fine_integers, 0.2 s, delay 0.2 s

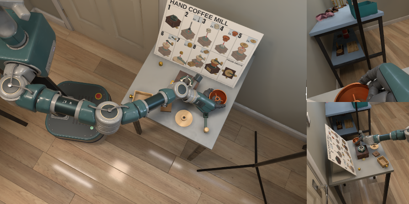R 822 3 45, 56 52 -65, 68 -74 0, 49, tips 15 4 125, 15 92 127, 6 44 69, -10 40 61, -21 40 55. Base. Camera 612 -424 1283, -6 28 -96, 99 15 -2
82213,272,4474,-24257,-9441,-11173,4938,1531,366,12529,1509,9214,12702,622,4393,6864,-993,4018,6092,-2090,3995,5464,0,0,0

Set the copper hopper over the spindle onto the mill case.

82151,276,5422,-24260,-9437,-11164,3469,1605,2184,12524,1582,7301,12792,622,4394,6520,-990,4126,5744,-2100,4002,5195,-2,-9,0
